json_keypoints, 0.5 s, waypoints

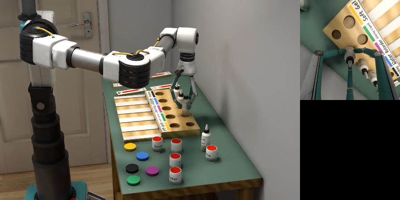R 600 -101 80, 0 0 -100, -41 91 0, 27, tips 0 -20 198, 17 10 198, -17 10 199. Base. Camera 316 -1632 842, 8 90 -43, 100 -9 -1
{"arm": {"points": [601.0, -101.2, 200.0, 610.2, -123.1, 80.0, 590.8, -79.9, 79.9], "thumb": [0.0, -20.2, 198.2], "index": [16.8, 10.3, 198.4], "middle": [-17.5, 10.4, 198.9]}, "base": [0.0, 0.0, 0.000]}

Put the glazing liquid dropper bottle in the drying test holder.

{"arm": {"points": [600.5, -101.1, 185.5, 606.7, -116.2, 65.5, 593.4, -86.6, 65.5], "thumb": [0.0, -7.8, 194.4], "index": [-0.7, 1.9, 191.7], "middle": [1.0, 0.0, 192.0]}}
